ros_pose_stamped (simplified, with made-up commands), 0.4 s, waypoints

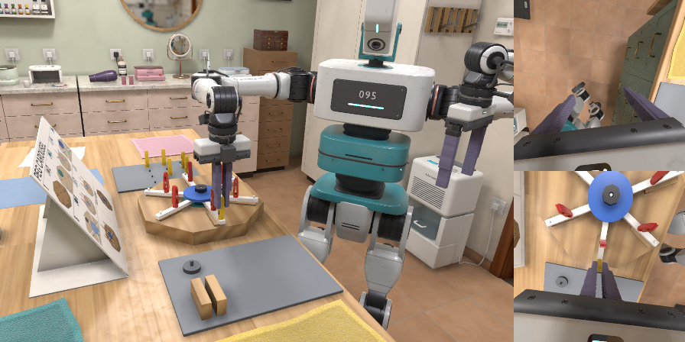R 520 -269 984, 1 0 -100, -78 63 0, 11. L 364 248 1107, 0 0 -100, 89 -45 0, 115. Base. Camera 1314 146 1442, -86 -35 -38, -39 92 5
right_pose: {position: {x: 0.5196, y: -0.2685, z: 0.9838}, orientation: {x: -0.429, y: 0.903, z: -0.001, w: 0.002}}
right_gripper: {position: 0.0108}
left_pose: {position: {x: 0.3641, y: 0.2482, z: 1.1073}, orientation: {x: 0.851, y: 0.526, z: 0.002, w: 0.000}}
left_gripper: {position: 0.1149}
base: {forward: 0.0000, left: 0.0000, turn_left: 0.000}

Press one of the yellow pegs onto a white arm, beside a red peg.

right_pose: {position: {x: 0.5269, y: -0.2758, z: 0.9828}, orientation: {x: -0.397, y: 0.918, z: 0.000, w: 0.000}}
right_gripper: {position: 0.0000}
